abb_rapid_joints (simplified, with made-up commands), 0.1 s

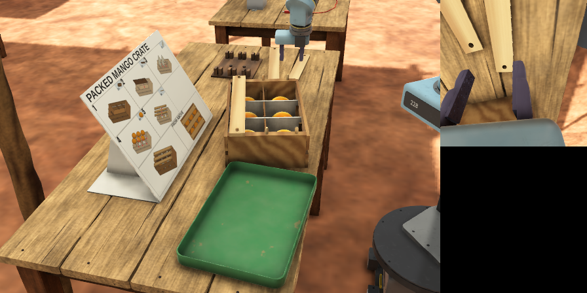R joints 39 39 -10 111 -14 33 -111, 379 -375 108, -8 -14 -99, -87 49 0, 50. Torso joints 530. Camera 1093 902 708, -27 -80 -54, -94 35 -4
MoveAbsJ [38.7,38.9,-10.0,110.6,-13.7,32.7,-110.7], v10, fine, tool0;
g_MoveTo 49.9;
Set_torso [530.4];

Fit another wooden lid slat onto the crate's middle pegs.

MoveAbsJ [42.0,42.7,-9.4,110.8,-12.9,27.6,-110.9], v300, fine, tool0;
